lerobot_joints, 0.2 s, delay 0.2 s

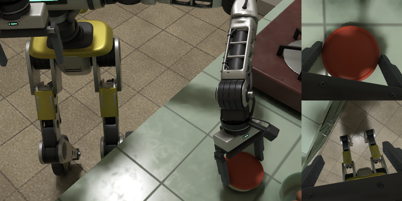R joints 123 13 -87 94 -57 97 -96, 341 11 299, 0 0 -100, 0 -100 0, 110. L joints 101 75 -115 94 71 -61 57, 487 484 46, 35 21 -91, 53 -85 0, 105. Torso joints 344. Camera 886 240 773, -65 3 -76, 5 100 -1
{"right_j1.pos": 123.1, "right_j2.pos": 13.1, "right_j3.pos": -86.9, "right_j4.pos": 94.1, "right_j5.pos": -56.8, "right_j6.pos": 97.5, "right_j7.pos": -95.8, "right_grip.pos": 100, "left_j1.pos": 101.3, "left_j2.pos": 75.4, "left_j3.pos": -115.0, "left_j4.pos": 94.0, "left_j5.pos": 71.4, "left_j6.pos": -61.2, "left_j7.pos": 57.2, "left_grip.pos": 96, "t1.pos": 343.6}

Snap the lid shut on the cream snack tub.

{"right_j1.pos": 123.0, "right_j2.pos": 12.7, "right_j3.pos": -87.0, "right_j4.pos": 93.5, "right_j5.pos": -56.9, "right_j6.pos": 97.6, "right_j7.pos": -96.1, "right_grip.pos": 100, "left_j1.pos": 101.4, "left_j2.pos": 74.0, "left_j3.pos": -118.5, "left_j4.pos": 92.7, "left_j5.pos": 71.3, "left_j6.pos": -58.3, "left_j7.pos": 58.2, "left_grip.pos": 80, "t1.pos": 342.8}
